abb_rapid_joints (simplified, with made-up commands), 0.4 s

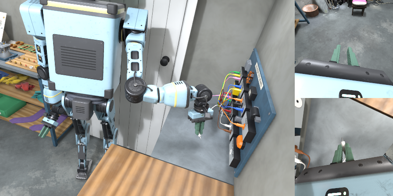R joints -51 3 89 100 48 -89 79, -281 -636 900, -19 -14 -97, -39 92 -6, 10. L joints 17 12 -116 24 92 -58 -3, -119 327 504, -80 26 -55, 42 89 -19, 22. Torso joints 513. Base. Camera -1047 -377 1598, 82 2 -58, 10 -99 11
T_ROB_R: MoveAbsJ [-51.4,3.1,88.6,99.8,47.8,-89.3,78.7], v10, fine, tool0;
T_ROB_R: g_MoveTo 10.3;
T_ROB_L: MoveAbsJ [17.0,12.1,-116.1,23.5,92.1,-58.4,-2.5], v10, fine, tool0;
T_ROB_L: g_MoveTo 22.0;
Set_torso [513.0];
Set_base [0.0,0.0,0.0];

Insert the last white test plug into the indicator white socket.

T_ROB_R: MoveAbsJ [-51.5,-0.3,89.3,100.4,45.5,-83.1,60.5], v60, fine, tool0;
T_ROB_R: g_MoveTo 0.4;
T_ROB_L: MoveAbsJ [17.5,12.8,-116.4,25.2,91.7,-58.2,-1.5], v20, fine, tool0;
Set_torso [511.9];
